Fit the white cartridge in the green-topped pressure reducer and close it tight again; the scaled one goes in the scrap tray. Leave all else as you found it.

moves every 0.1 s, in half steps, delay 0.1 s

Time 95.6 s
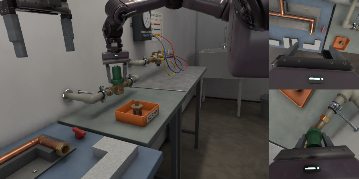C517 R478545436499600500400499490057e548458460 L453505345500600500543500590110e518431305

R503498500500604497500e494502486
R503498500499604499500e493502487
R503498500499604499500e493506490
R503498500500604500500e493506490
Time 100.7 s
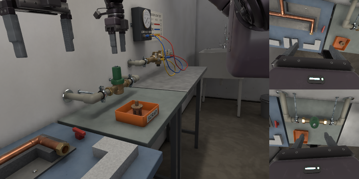C517 R483513432500600500535500594072e557437451 L453505345500600500543500590110e518431306

done
